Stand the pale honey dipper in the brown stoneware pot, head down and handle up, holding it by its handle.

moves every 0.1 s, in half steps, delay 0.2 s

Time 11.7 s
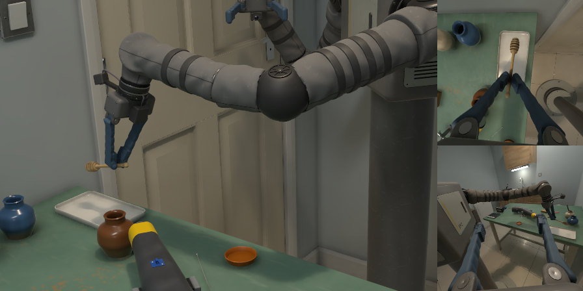C521 R521586701497507400400500503124e570650770 L439646611469595506569518570007e527594558

L525454473460524481500
L525458473460524481500
L524460471460522479500
L524464469460522479500
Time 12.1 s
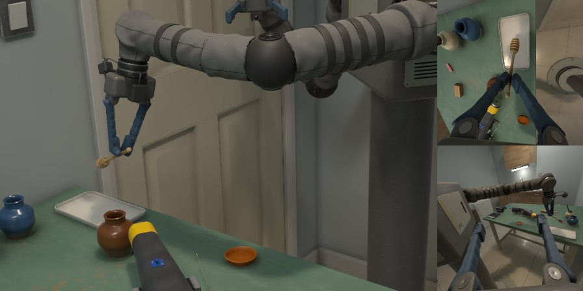C521 R521586701497507400400500503124e570650770 L443638607478597488580525554007e523581562

L521466468460522479500
L519468467460524481500
L518472465460524481500
L516474463460524481500e493442542
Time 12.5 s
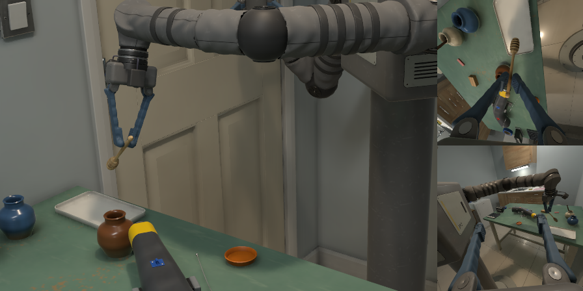C521 R521586701497507400400500503124e570650770 L447632602486594469589526538007e520570568

L513478462460524481500
L510480461460524481500
L508482460460524481500
L505484456458522482500
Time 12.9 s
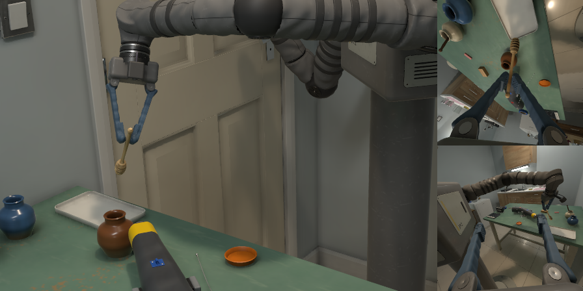C521 R521586701497507400400500503124e570650770 L449628596489586450595523519007e519561574

L499486458458524482500
L496490455458524482500
L492494454460524481500
L488498451460522481500
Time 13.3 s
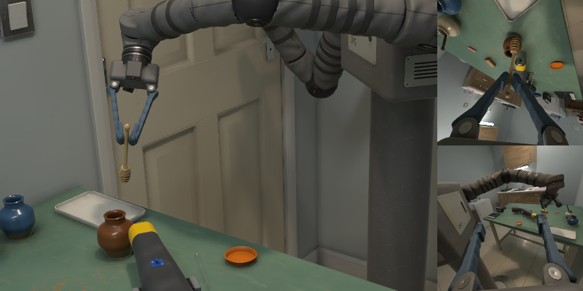C521 R521586701497507400400500503124e570650770 L450626589489574433599516501007e518556580

L481500449463520483500
L476502447468518485500
L473504450478514490500
L473508456486510494500
